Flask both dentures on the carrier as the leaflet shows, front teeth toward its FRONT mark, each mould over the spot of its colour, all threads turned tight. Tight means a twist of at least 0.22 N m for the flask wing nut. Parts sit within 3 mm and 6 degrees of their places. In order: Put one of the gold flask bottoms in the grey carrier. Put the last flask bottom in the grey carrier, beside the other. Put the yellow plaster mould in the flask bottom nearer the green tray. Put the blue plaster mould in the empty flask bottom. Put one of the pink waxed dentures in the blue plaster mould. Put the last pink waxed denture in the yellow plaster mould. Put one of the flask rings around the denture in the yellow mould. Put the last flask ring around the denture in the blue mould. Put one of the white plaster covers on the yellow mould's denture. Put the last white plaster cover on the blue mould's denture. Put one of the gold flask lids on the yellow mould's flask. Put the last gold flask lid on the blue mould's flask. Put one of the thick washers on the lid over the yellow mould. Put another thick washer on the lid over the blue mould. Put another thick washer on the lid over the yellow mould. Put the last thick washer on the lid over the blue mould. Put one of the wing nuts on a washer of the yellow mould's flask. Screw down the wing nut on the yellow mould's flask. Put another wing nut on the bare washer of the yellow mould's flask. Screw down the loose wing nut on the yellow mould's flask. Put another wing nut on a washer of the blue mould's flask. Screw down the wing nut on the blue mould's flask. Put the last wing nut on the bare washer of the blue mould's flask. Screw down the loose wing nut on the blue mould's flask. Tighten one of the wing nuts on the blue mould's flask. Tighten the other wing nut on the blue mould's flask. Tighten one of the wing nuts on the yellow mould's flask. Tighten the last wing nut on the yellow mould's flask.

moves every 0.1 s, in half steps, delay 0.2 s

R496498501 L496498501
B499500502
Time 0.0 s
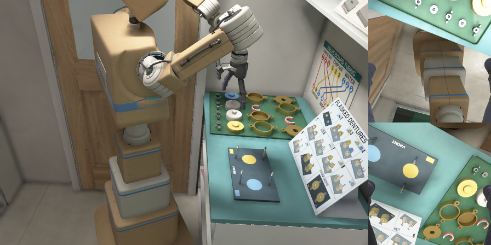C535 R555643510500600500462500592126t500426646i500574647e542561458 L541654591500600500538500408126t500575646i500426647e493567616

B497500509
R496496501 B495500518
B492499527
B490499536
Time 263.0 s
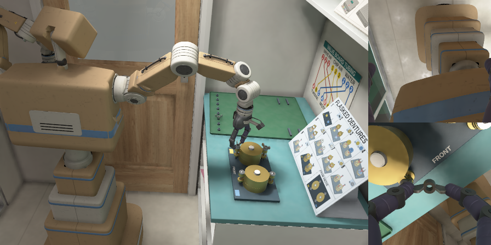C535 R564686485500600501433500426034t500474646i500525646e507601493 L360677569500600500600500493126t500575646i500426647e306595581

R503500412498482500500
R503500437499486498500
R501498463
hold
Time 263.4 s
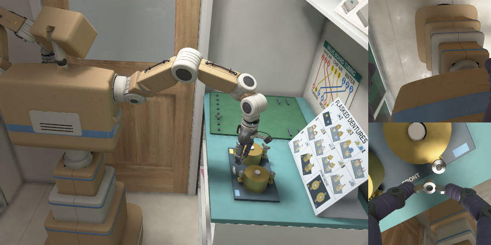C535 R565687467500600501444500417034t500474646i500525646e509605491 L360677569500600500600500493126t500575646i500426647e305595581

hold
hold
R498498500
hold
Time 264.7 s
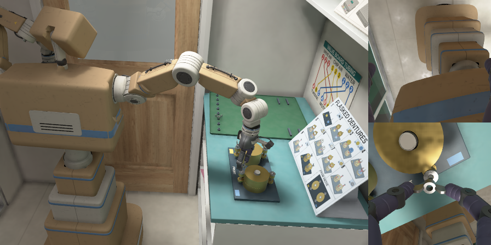C535 R566691466500600500445500417034t500474646i500525646e510607489 L360677569500600500600500493126t500575646i500426647e306595581

R498500500
R498498500
hold
Rt500510497i500485496
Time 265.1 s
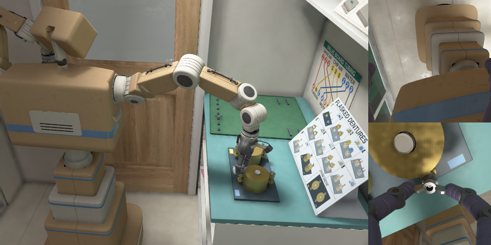C535 R566694466500600500445500417034t500474646i500525646e510609488 L360677569500600500600500493126t500575646i500426647e305595581

Rt500503499i500495499
Rt500499500i500501500
Rt500497500i500503500
Rt500495500i500505500
Rt500493500i500506500
Rt500495500
hold
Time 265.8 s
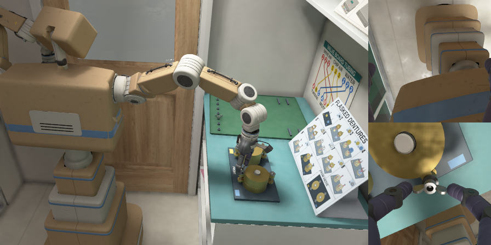C535 R566694466500600500445500417043t500470646i500529647e511609488 L360677569500600500600500493126t500575646i500426647e306595581

R497496503i500501500
R487496526
R484496548
R497496555e498492508
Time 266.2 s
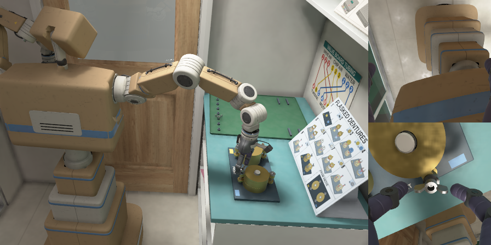C535 R566694467500600500445500417050t500466646i500533646e510609488 L360677569500600500600500493126t500575646i500426647e306595581

R519496548
R538498530
R547498512
R542498488
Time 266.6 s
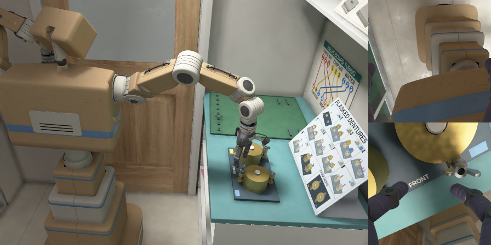C535 R568694478500600500445500417050t500466646i500533646e512608492 L360677569500600500600500493126t500575646i500426647e306596581

R533498469
R515498456
R496500450
R474500456
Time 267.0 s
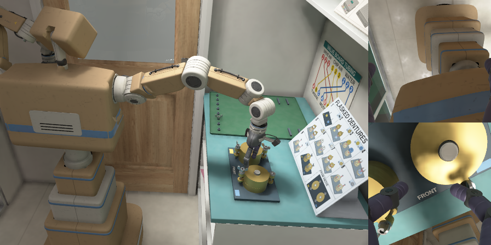C535 R575694475500600500444500417048t500466646i500531646e517613495 L360677569500600500600500493126t500575646i500426647e305596581

R458498471i500504501
R451496496i500505501
R454496517i500505501
R468496535
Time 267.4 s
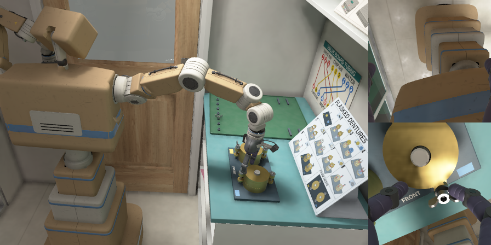C535 R569694468500600500445500417048t500466646i500531647e513610490 L360677569500600500600500493126t500575646i500426647e305596581

R487498544i500503500
R512498542
R531498533i500497499
R542498515i500494499
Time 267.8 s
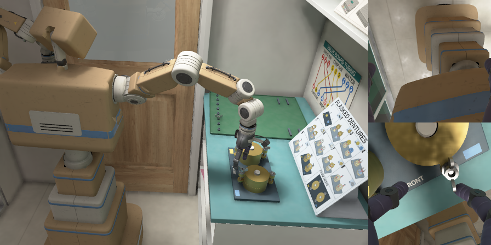C535 R566694476500600500445500417056t500466646i500539647e510607490 L360677569500600500600500493126t500575646i500426647e306596581

R543498492i500493499 L498498500
R534498471i500491499
R521496456
R500498451i500495500
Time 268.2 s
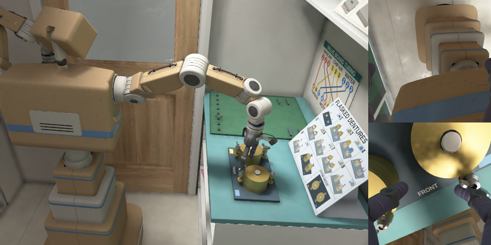C535 R573694477499600500444500417054t500466646i500537646e515611494 L360677569500600500600500493126t500575646i500426647e306596581

R479500453
R458500469i500503501
R449496491i500505501
R454496517i500506501
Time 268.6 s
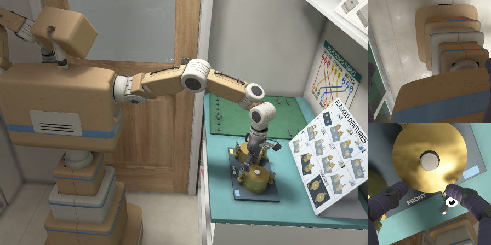C535 R573694468500600500444500417043t500466646i500527646e517614493 L360677569500600500600500493126t500575646i500426647e305596581

R465496534i500506501
R487498544i500505501e494490500
R510498544e512504511
R531500533i500499500e530518522
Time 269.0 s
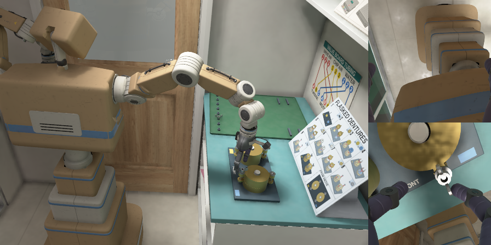C535 R565694472500600500445500417052t500466646i500535647e509607489 L360677569500600500600500493126t500575646i500426647e305596581

R541498517i500496499
R543498494i500494499
R537498474i500493499
R521498458i500493499
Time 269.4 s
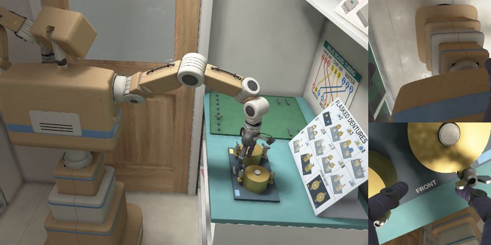C535 R572694477499600500444500417055t500466646i500538647e516611494 L360677569500600500600500493126t500575646i500426647e306595581

R502498449i500495500
R476500455
R459498467i500503501
R451496490i500505501
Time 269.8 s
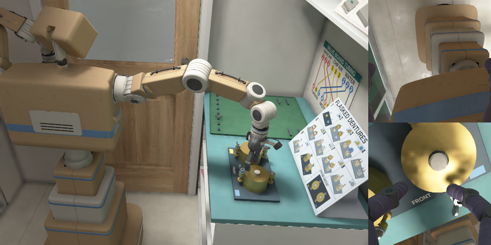C535 R575695470500600500444500417044t500466646i500527646e518615494 L360677569500600500600500493126t500575646i500426647e306595581

R453496513i500506501
R467496533
R485496544i500504500
R508498543i500501500
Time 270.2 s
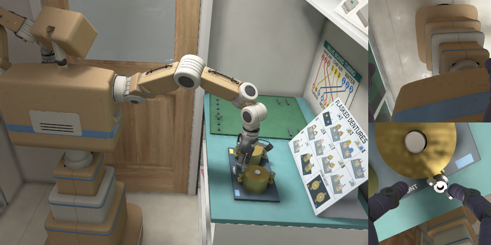C535 R566695470500600500445500417049t500466646i500532647e511609489 L360677569500600500600500493126t500575646i500426647e305596581

R526500537
R541498518i500497499
R544498497i500494499
R535498474i500493499
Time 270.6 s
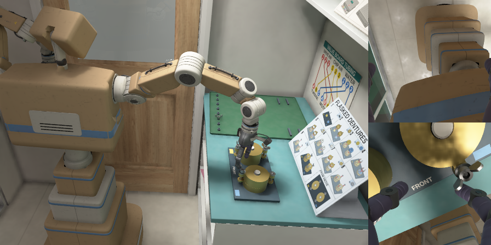C535 R570695478500600500444500417056t500466646i500539647e514609493 L360677569500600500600500493126t500575646i500426647e306595581

R523498458i500493499
R504498450i500495500
R481500452
R461498467
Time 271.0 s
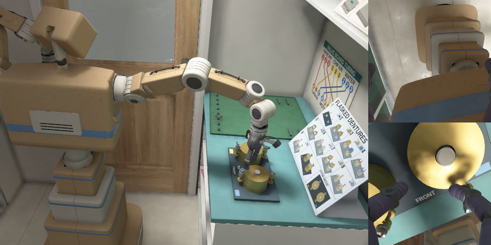C535 R575695472499600500444500417045t500466646i500528645e518615494 L360677569500600500600500493126t500575646i500426647e306595581

R452496486i500505501
R464496495i500505501
Ri500506501
Ri500505501
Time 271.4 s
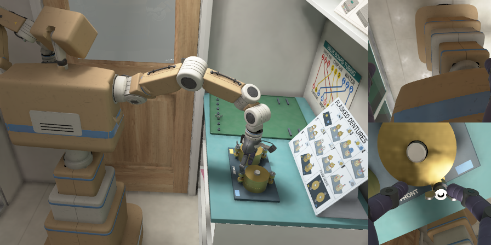C535 R568695467500600500445500417047t500466646i500530646e512610489 L360677569500600500600500493126t500575646i500426647e305596581

Ri500504500
R498492500t500499500i500504500
R496470499
R497448505500502500500i500501500
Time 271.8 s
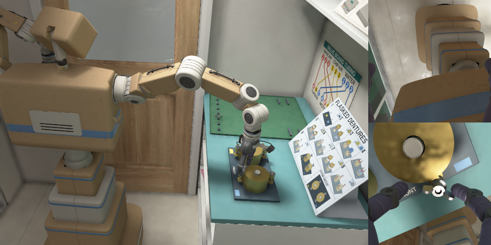C535 R568695467500600500445500417051t500466646i500534647e512610489 L360677569500600500600500493126t500575646i500426647e306595581

R495448536500510500500i500499500
R491460570500518500500i500498500
R486478596500524500500e486474513
R486490606502528500500
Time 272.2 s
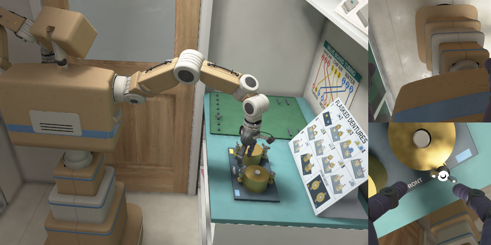C535 R567686475500600500439500421053t500465646i500535647e510604493 L360677569500600500600500493126t500575646i500426647e305595581

R488498604502528500500
R488498606502528500500
R486498606502528500500
R486498606502528500500
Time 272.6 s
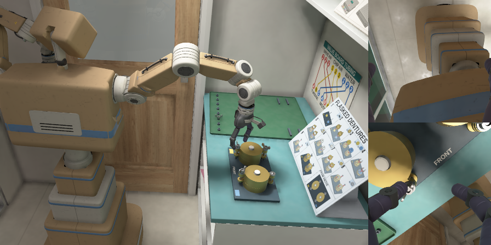C535 R565685494500600500426500433052t500465646i500534647e508601494 L360677569500600500600500493126t500575646i500426647e306595581

R486500604502526500500
R487504602502526500500
R486510604502528500500
R487514602502528500500
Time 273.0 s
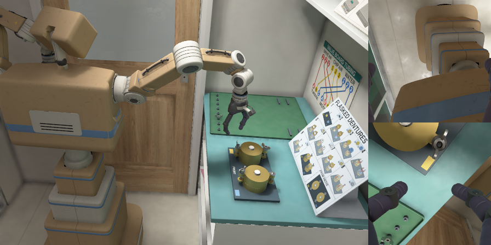C535 R563685517501600499414500448052t500465646i500534647e509601498 L360677569500600500600500493126t500575646i500426647e306595581

R487518602502528500500
R487522602502528500500
R487526602502528500500
R487524600502528500500
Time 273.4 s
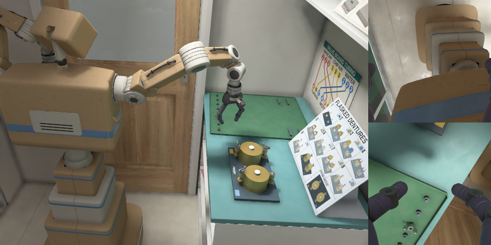C535 R560689539500600499406500467052t500465646i500534647e515604506 L360677569500600500600500493126t500575646i500426647e306595581

R487524600502528500500
R487524600502528499500
R488522596502526499500
R488520590502524499500
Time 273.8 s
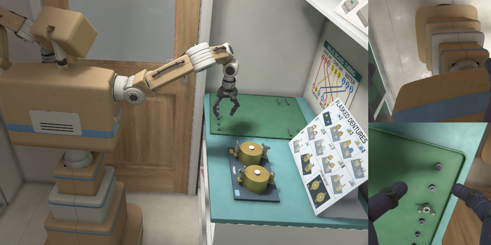C535 R558695561500600499401500487052t500465646i500534647e521609519 L360677569500600500600500493126t500575646i500426647e306595581

R490516574502520500500
R493512554502516500500
R495504530
hold
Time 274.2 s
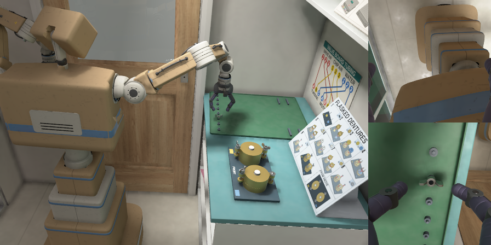C535 R556700579500600499400500504052t500465646i500534647e523614535 L360677569500600500600500493126t500575646i500426647e306595581

hold
hold
hold
hold
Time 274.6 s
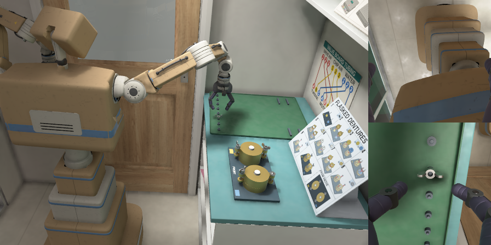C535 R555701581500600500400500506052t500465646i500534647e523614538 L360677569500600500600500493126t500575646i500426647e306595581

hold
R497494497
hold
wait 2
R497516497500502500500
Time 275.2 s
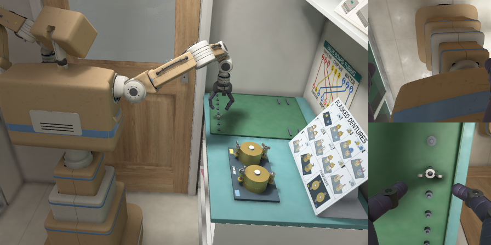C535 R555700581500600500400500506052t500465646i500534647e523614538 L360677569500600500600500493126t500575646i500426647e306595581

R497534497
R497542497
R497536497
R496528499
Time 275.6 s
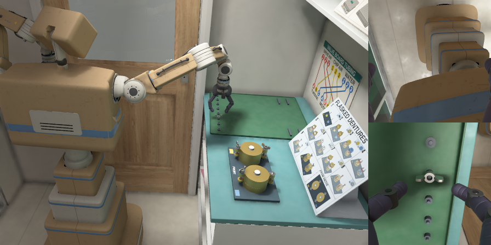C535 R555706581500600500400500507052t500465646i500534647e524617538 L360677569500600500600500493126t500575646i500426647e306595581

R496518499
R497508497
R499500498
hold
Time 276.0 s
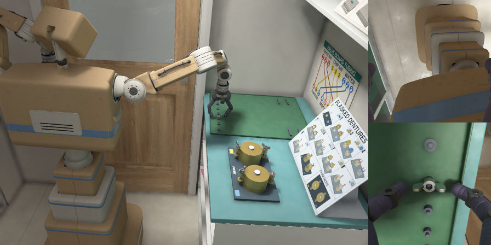C535 R555711581500600500400500507052t500465646i500534647e525620538 L360677569500600500600500493126t500575646i500426647e305595581

Rt500505501i500494500
Rt500511501i500488500
Rt500512500i500488500
Rt500503499i500496499
Rt500506498i500490497
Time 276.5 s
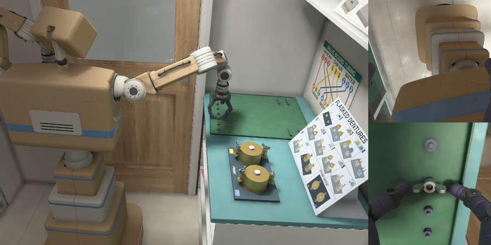C535 R555712581500600500400500507038t500472647i500528647e526620538 L360677569500600500600500493126t500575646i500426647e305595581

Rt500511496i500482494
Rt500514496i500480493
R497488497
R497478497t500514496i500480494
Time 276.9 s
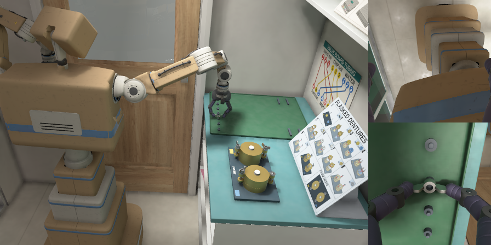C535 R555712581500600500400500507035t500474646i500526646e526620538 L360677569500600500600500493126t500575646i500426647e306595581

R499470498
R499468498
R497466497
R497464497
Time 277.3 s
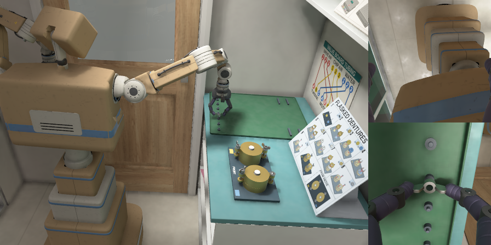C535 R555708581500600500400500507034t500474646i500525646e525618538 L360677569500600500600500493126t500575646i500426647e305595581

R497476497
hold
R499496498
hold
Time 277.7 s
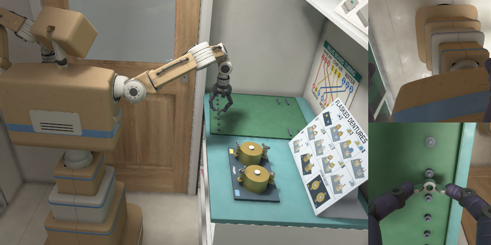C535 R555703581500600500400500507034t500474646i500525646e524615538 L360677569500600500600500493126t500575646i500426647e306595581

hold
B492497500
B478493500
B463488501
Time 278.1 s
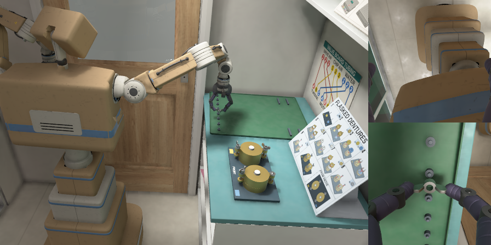C535 R555703581500600500400500507034t500474646i500525646e523615538 L360677569500600500600500493126t500575646i500426647e306595581

B453485501
B449483501
B452484501
B460487501
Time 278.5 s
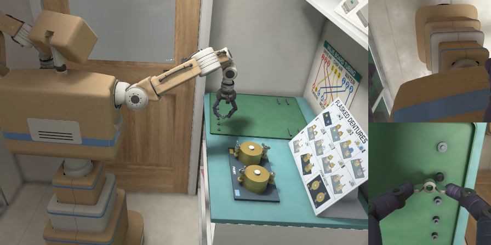C535 R559703564500600500400500507034t500474646i500525646e527615523 L364676552500600500600500493126t500575646i500426647e309595567

B474492500
hold
hold
hold
